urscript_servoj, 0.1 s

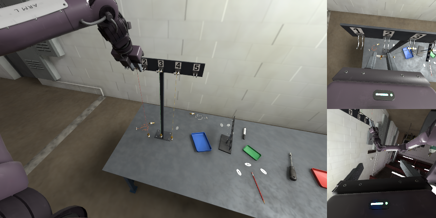R joints 57 60 39 142 -74 40 -64, 254 -146 862, 44 90 -7, -86 40 -30, 110. L joints 135 46 -117 87 -73 9 130, 632 288 644, 54 0 -84, 0 -100 0, 29. Torso joints 892. Base. Head 15 42. Camera 136 21 889, 71 20 -67, 26 -96 0
servoj([0.9940, 1.0402, 0.6890, 2.4735, -1.2868, 0.6977, -1.1227]) # right
rq_move(0) # right
servoj([2.3577, 0.8061, -2.0337, 1.5181, -1.2732, 0.1625, 2.2760]) # left
rq_move(188) # left
set_torso([0.892])
set_base([0.000, 0.000, 0.0000])
set_head([0.2673, 0.7375])

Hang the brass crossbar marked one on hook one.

servoj([0.9944, 1.0402, 0.6902, 2.4742, -1.2872, 0.6982, -1.1218]) # right
servoj([2.3745, 0.8531, -2.0338, 1.5482, -1.2897, 0.1573, 2.2551]) # left
rq_move(209) # left
